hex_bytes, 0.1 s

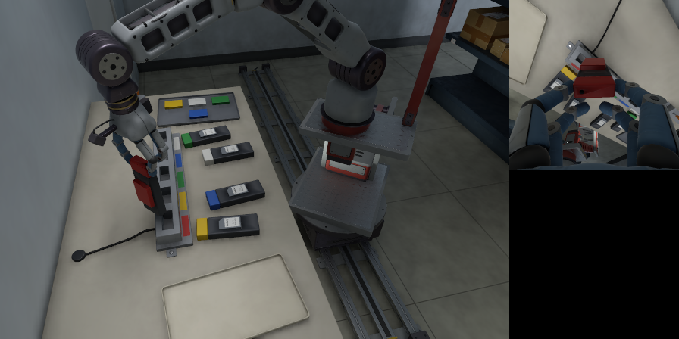R -238 517 616, 7 99 10, -82 0 58, 52, tips 19 -34 147, 18 35 147, -18 16 143, -18 -16 143. Base. Camera 744, 0 66 75, 100 0 0

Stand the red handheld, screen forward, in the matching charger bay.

7E07B88058337F29C6B4380081A7F38007E67F38007E47EB8008207EB800800800
